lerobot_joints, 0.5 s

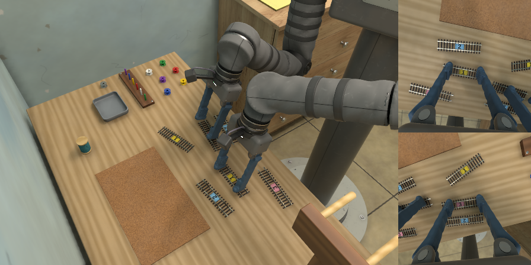R joints 3 -5 8 130 103 152 -49, 418 -308 34, 27 -16 -95, -51 -86 0, 62. L joints 82 -8 -110 77 -132 74 52, 513 -174 20, 29 -11 -95, -36 -93 0, 63. Camera 923 34 732, -52 -38 -77, -58 82 -1
{"right_j1.pos": 2.8, "right_j2.pos": -5.3, "right_j3.pos": 8.4, "right_j4.pos": 129.8, "right_j5.pos": 103.2, "right_j6.pos": 152.0, "right_j7.pos": -49.5, "right_grip.pos": 50, "left_j1.pos": 82.1, "left_j2.pos": -8.0, "left_j3.pos": -110.4, "left_j4.pos": 76.7, "left_j5.pos": -132.4, "left_j6.pos": 74.4, "left_j7.pos": 52.2, "left_grip.pos": 51}

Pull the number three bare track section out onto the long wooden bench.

{"right_j1.pos": 2.9, "right_j2.pos": -5.3, "right_j3.pos": 8.4, "right_j4.pos": 129.7, "right_j5.pos": 103.3, "right_j6.pos": 151.8, "right_j7.pos": -49.4, "right_grip.pos": 50, "left_j1.pos": 80.3, "left_j2.pos": -14.3, "left_j3.pos": -110.4, "left_j4.pos": 67.8, "left_j5.pos": -133.2, "left_j6.pos": 78.3, "left_j7.pos": 58.4, "left_grip.pos": 50}
